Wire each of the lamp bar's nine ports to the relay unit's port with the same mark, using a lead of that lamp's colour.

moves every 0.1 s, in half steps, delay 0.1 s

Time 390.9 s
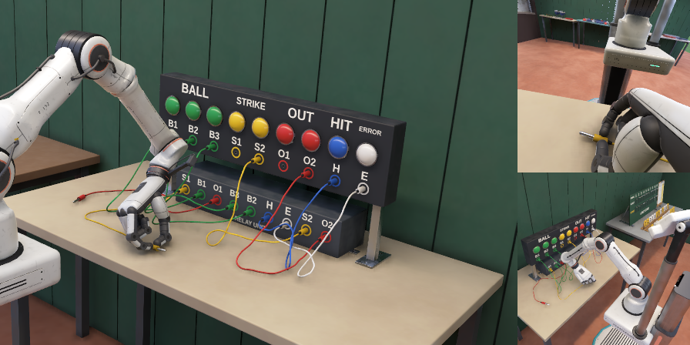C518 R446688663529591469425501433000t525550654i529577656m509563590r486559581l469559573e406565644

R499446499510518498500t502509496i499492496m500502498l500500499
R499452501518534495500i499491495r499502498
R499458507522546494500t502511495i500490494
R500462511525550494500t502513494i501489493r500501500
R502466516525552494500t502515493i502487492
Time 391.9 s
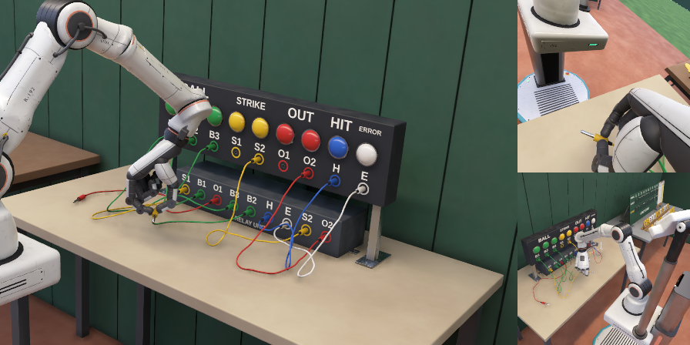C518 R447668671521597486403522508000t525551655i526577657m509565588r486561579l468559572e403547623

R512472531523552499500
R515474531523554499500
R515474531521552501500
R515472531521552504500
R516474532520552505500
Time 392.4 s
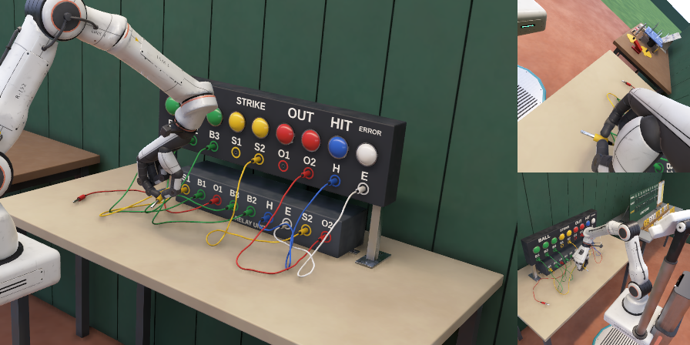C518 R451660681516599496420515558000t525551655i526577657m509565588r486561579l468559572e400541613

R518476531519554507500
R519474532520554508500
R521474531520552508500
R519476529519552509500
R519476529517552511500
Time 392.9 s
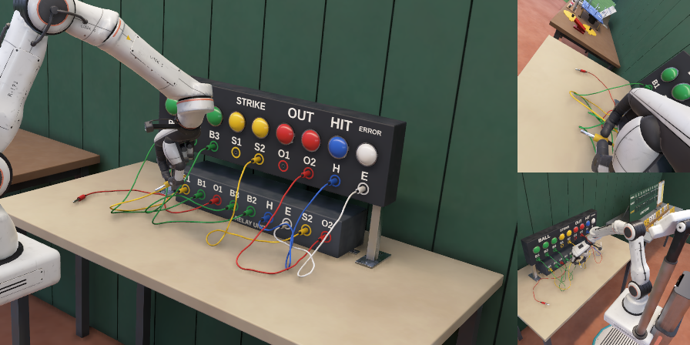C518 R456652690509599507458497591000t525551655i526577657m509565588r486561579l468559572e396538607

R522476529517552514500
R522478526516552515500
R523478525516552515500
R522478523516552515500
R523478525516552515500t503516492i503484491
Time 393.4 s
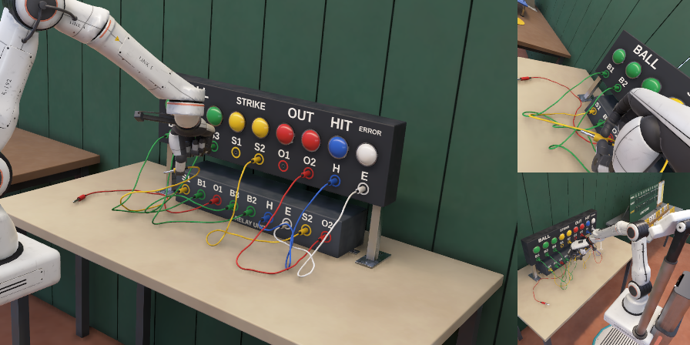C518 R462645698500598520509480598000t525551655i526577657m509565588r486561579l468559572e392535603

R523480522515552517500
R523480522515552517500
R523478522513552515500
R525478521512552517500i500483490
R526478519509552514500
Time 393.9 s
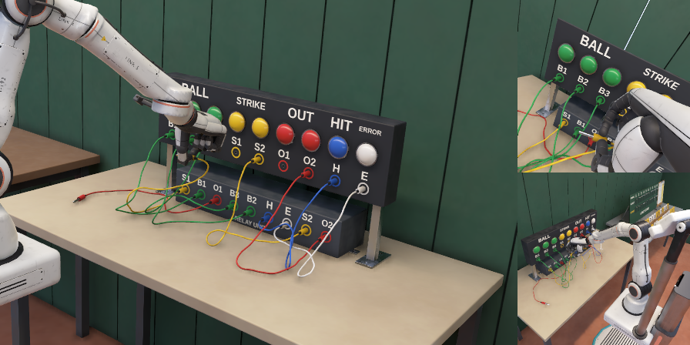C518 R469638705497593535562474574000t525550655i528577657m509565588r486561579l468559572e386533601

R527482518509554511500t503516491i502484490
R526486516506556508500
R524490515503556508500
R523494514503556506500
R520500511503556506500
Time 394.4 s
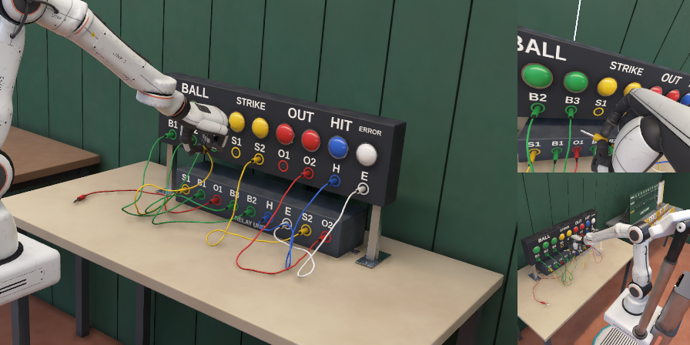C518 R476635709505591541591479536000t526550655i526577657m509565588r486561579l468559572e383533603

R517504508504556507500
R510512504504554510500
R507512501506554511500
R503512500510554512500
R501512499512552514500
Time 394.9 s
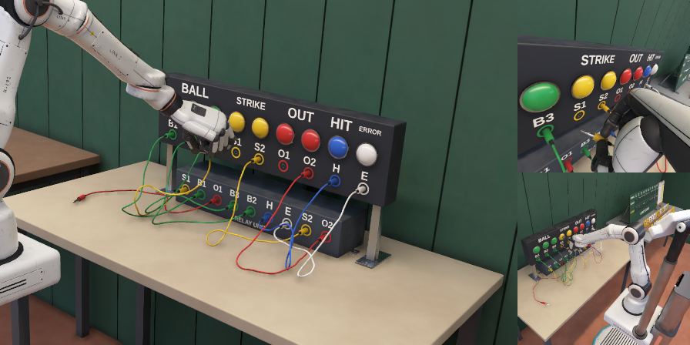C518 R481637710518590541598488484000t526550655i526577657m509565588r486561579l468559572e384535610

R500512497512550514500
R497512494513552515500
R497512500512546514500
R512516517507530510500
R525520535503514506500
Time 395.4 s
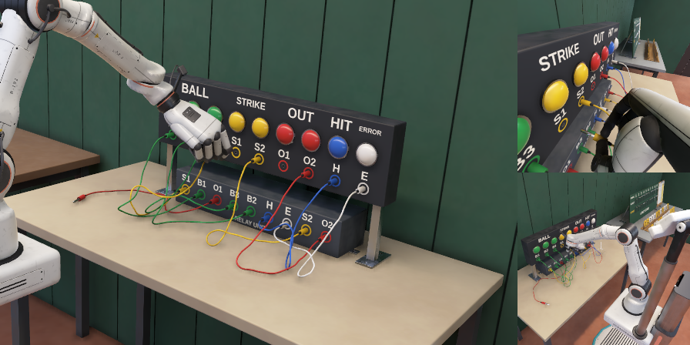C518 R481640709525587542581505441000t526550655i526577657m509565588r486561579l468559572e386538618

R526518536
R519512526500500500500
R510506512
Rt503514493i503487492
Rt503510496i502491495r499500499
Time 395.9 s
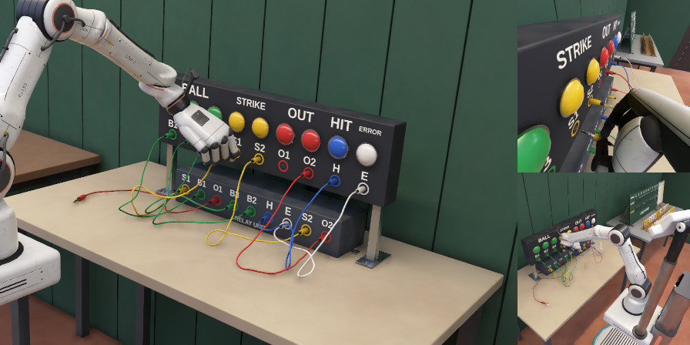C518 R486644716525587542578507438000t526550655i526577657m509565588r486561579l468559572e392544627

Rt502507497i501493496
R500500500
hold
hold
R503500500497496500500
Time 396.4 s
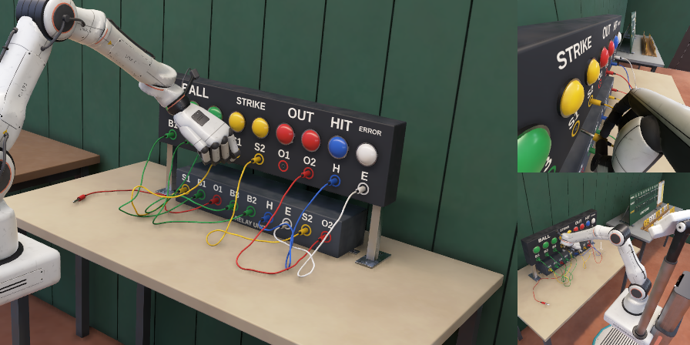C518 R486643716525587542578507438000t526550655i527577657m509565588r485561579l468559572e392544627

R509502503494494503500
R509502505
R506502506499498501500
R506500506
R506500506
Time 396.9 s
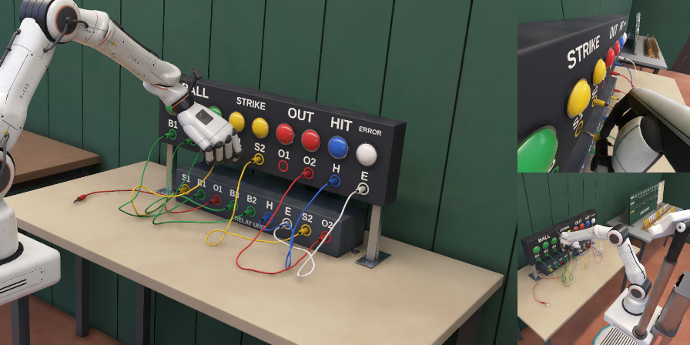C518 R488644718522589540580507441000t526550655i527577657m509565588r485561579l468559572e393545628

R504500504
R503498503
R501496501
R501494501
R501492501
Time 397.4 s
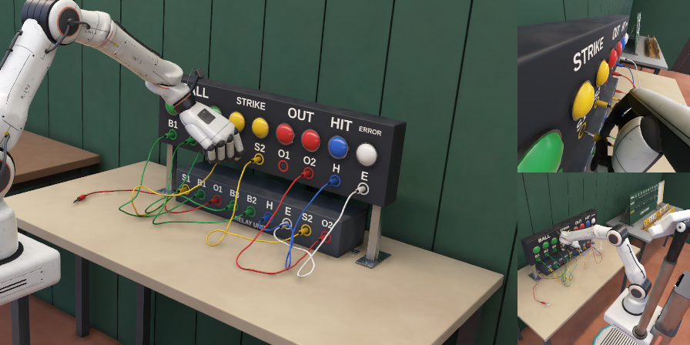C518 R489643719522589540580507441000t526550655i527577657m509565588r485561579l468559572e394546629

R503492500
R503490503
R504490504
R503494503
hold
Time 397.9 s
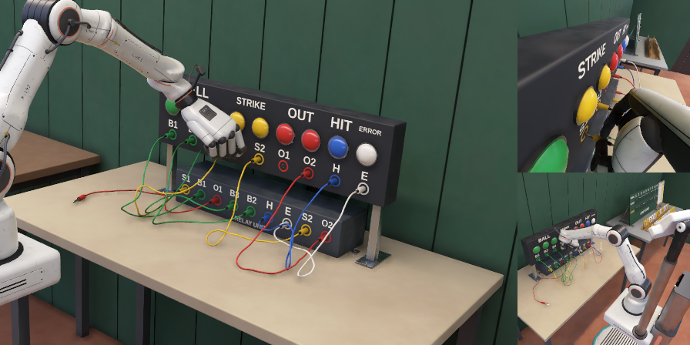C518 R490641720522589540580507441000t527550655i527577657m509565588r485561579l468559572e394546629

R500500500
hold
hold
Rt501510495i501491495
Rt501508496i501493496
R501500501t502512494i502489494m500499501r500500501
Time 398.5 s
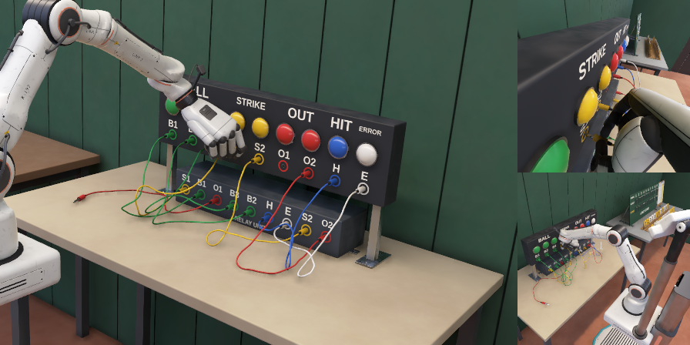C518 R490641720522589540580507441000t526550655i526577657m509565588r485561579l468559572e394546629

R507500507t502513494
R510502512t502514493i502487493
R512502517t503517491i503484490
R512502517t503520490i504482489
R513500518t504522488i505479487r500500499
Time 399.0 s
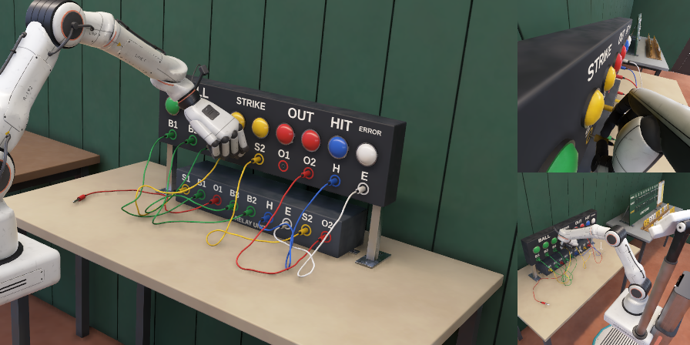C518 R491641722522589540580507441000t525550655i526577657m509564589r485561580l468559572e395548631

R513500518t505524487i505477485
R512500517t506527485i506475483
R509500514
R507500510
R506500508
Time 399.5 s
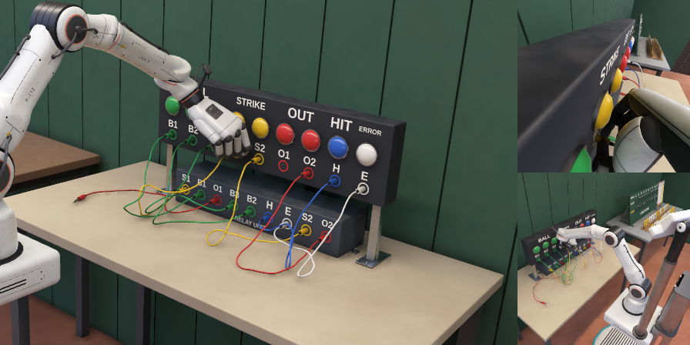C518 R493641724522589540580507441000t524550654i526577657m509564589r486561579l468559572e397550633

hold
Rt504526485i506474482
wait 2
R503500506t502514494i503486492
R500498503t501500500i500499500
R500498500t500499500i500501500
R499500499t500498500i499502500
R497502497t500497500i500502500
R494500494t500497500i499503500
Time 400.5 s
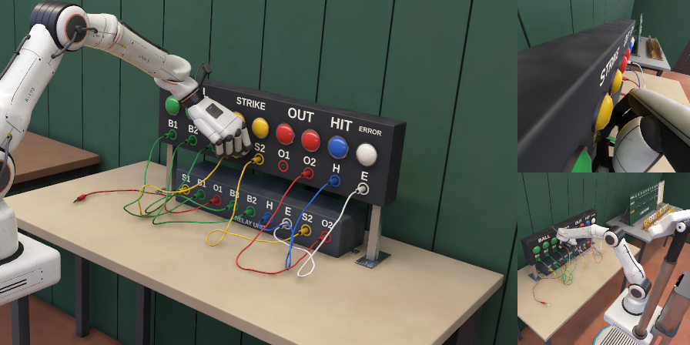C518 R493641725522589540580507441001t524549655i526579658m509564589r486561579l468559572e397550633

R488490483t500492500i498512499m500498504r500498505l501498505
R481476471t500488500i498516498m500498510
R473458458t499487501i498515499m500498511r500496506l501497508
R468450453497498500500t500493500m500500509r500498507l501499505
R461458463483486506500t500499500m500501506r500499506l500500504
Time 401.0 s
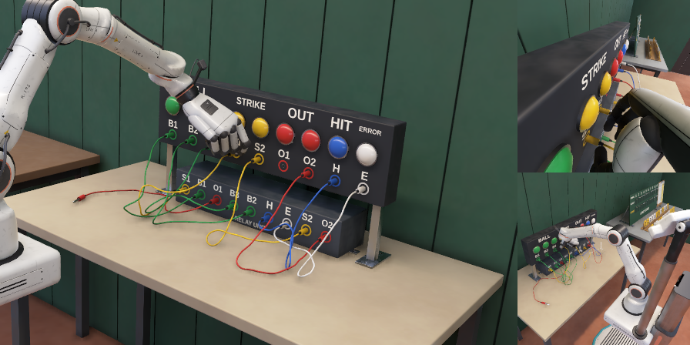C518 R489635718522589541580507441023t523535655i524597656m509561600r486557586l469556579e391542624

R457478481469472515500r500501505l501500502
R450492494462462519500m500500502r500500503l501500502
R442498500464458521500r500500503l501500502
R434500503467458523500l501500502
R431502503469458523500
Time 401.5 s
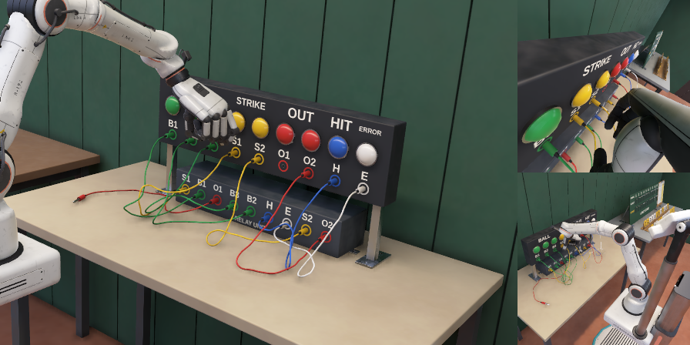C518 R475631713503598520593505463024t524535655i524599656m509562605r486557593l470556583e389541622

R429506505472456526500l500499501
R428508506475454526500
R427508508478452526500
R427508508481452526500
R428510509482452527500
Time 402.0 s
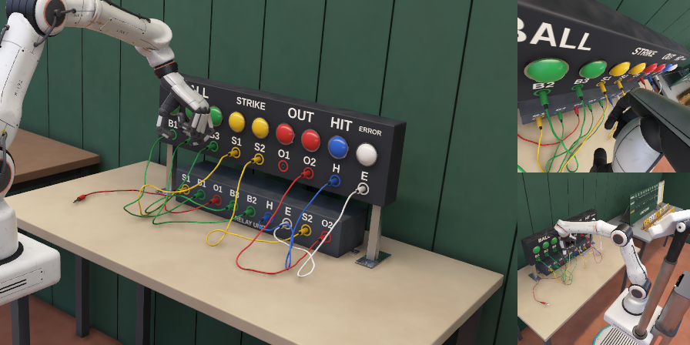C518 R454632713479597490598521501024t524535655i524599656m509562605r486557594l469555585e387541625

R428510509484452526500
R428512509487450526500
R427514510489450526500
R431516512491450527500
R432516513492450526500
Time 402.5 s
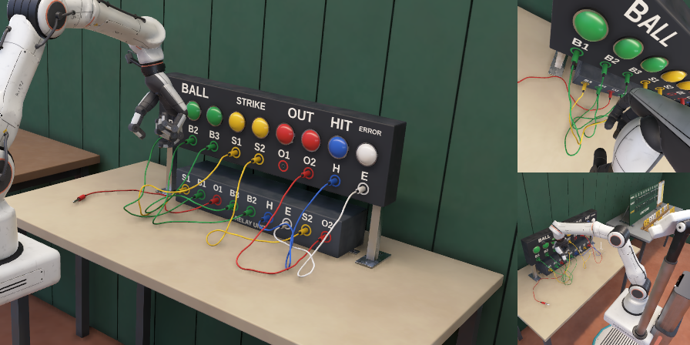C518 R434634714469587463580545539024t524535655i524599656m509562605r486557594l469555585e387543629

R435518516495448526500
R435518516498448526500
R438522516499450524500
R440522517502450524500
R441526518503448525500
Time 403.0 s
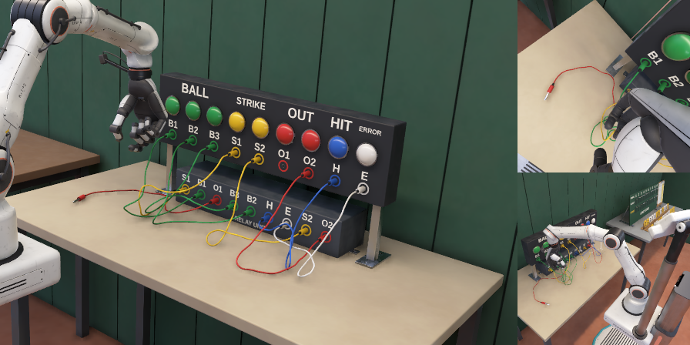C518 R416639717474578443540562567024t524535655i524599656m509562605r486557594l469555585e386547635

R445528520505450524500
R447532521506450525500
R448532523509450525500
R450536524511452524500
R451538525513452524500
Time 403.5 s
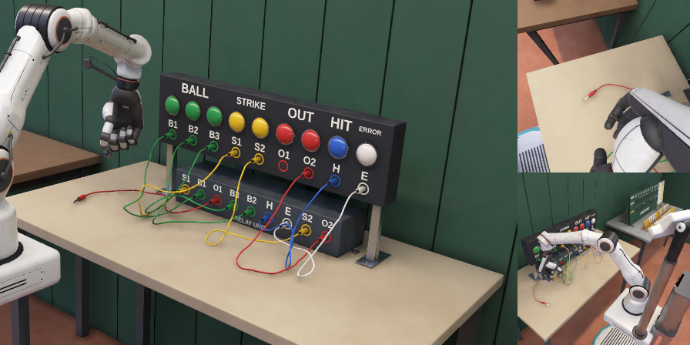C518 R402646723488576437489562577024t524535655i524599656m509562605r486557594l469555585e386553643

R455544527516452526500
R460546528519452526500
R464550529520454525500
R470552529522456523500
R474556530525456523500
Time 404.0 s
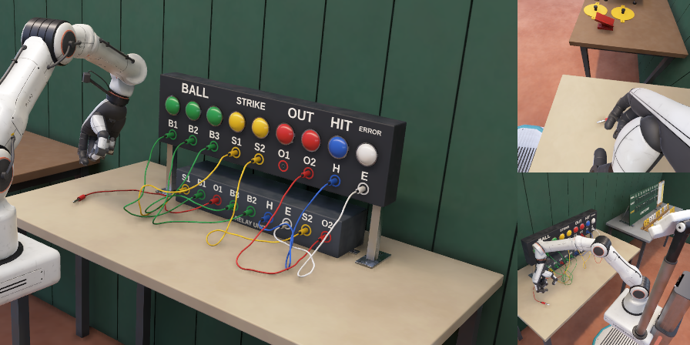C518 R390658731499584446441543568024t524535655i524599656m509562605r486557594l469555585e386562652

R480558530527456523500
R488560530530458523500
R495560528530462520500
R499556524529468516500
R500548517526474513500
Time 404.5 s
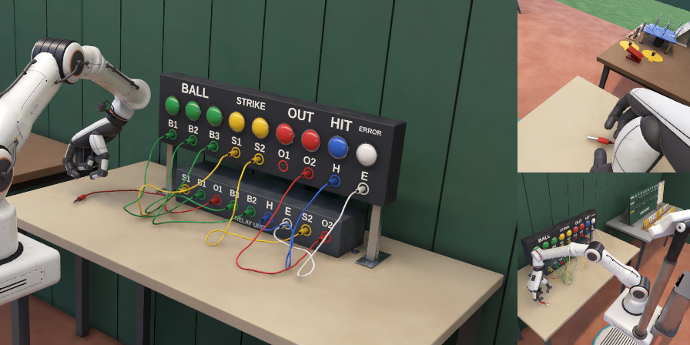C518 R385674741499595468411514543024t524535655i524599656m509562605r486557594l469555585e389574660

R502536513520482511500
R503524508513488507500
R503514503509494503500
hold
R501500499500500500500
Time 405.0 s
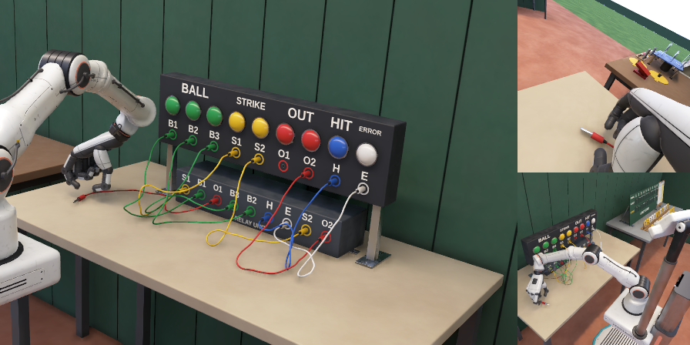C518 R385683746495598483404500529024t524535655i524599656m509562605r486557594l469555585e392580662

hold
hold
R490508502t500503500i500497500
R483520506500498500500t501505500i501495500
R483526506i501495500
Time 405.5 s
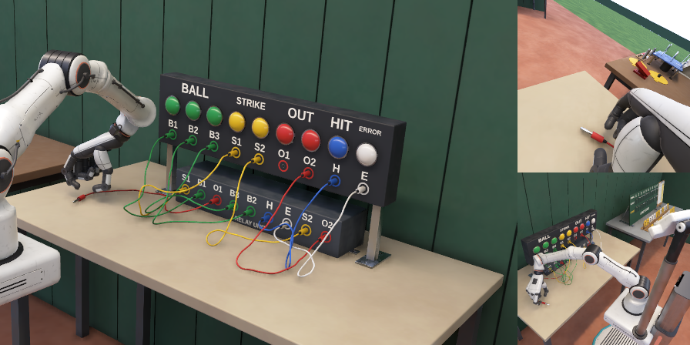C518 R383684746495598483404500529021t524537655i524597656m509562605r486557594l469555585e391582663

R489528503t500503500i500495500
R493524499t500502500i500495500
R497522497t500502500i501495500
R501514499t500502500i501495500
R501510499t500503500i501495500
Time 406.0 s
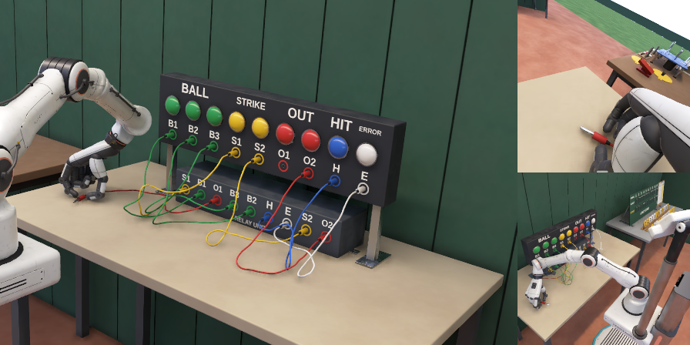C518 R381690747495598483404500528012t525542654i525589656m509561605r486557594l469555585e391585665

Ri500496500
Rt499503501i500496501
Rt499503501i500496501
Rt499503501i500496501
Rt499504500i500496500
